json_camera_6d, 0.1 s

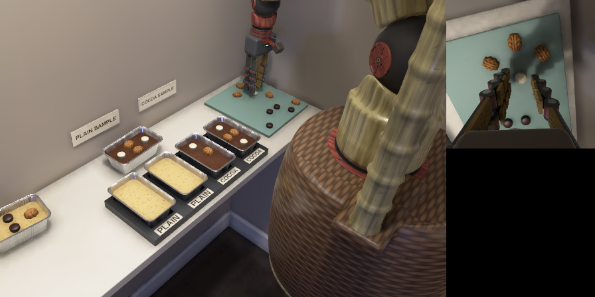R 107 -218 1433, -7 76 64, 76 -38 53, 34. Base. Camera 796, 7 -77 -64
{"arm": {"position": [0.107, -0.218, 1.433], "rotation": [-0.647, -0.522, 0.556, 0.760, -0.378, 0.529], "gripper": 0.034}, "base": [0.000, 0.000, 0.000]}

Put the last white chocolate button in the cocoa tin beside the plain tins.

{"arm": {"position": [0.106, -0.207, 1.443], "rotation": [-0.647, -0.522, 0.555, 0.760, -0.379, 0.529], "gripper": 0.034}, "base": [0.000, 0.000, 0.000]}
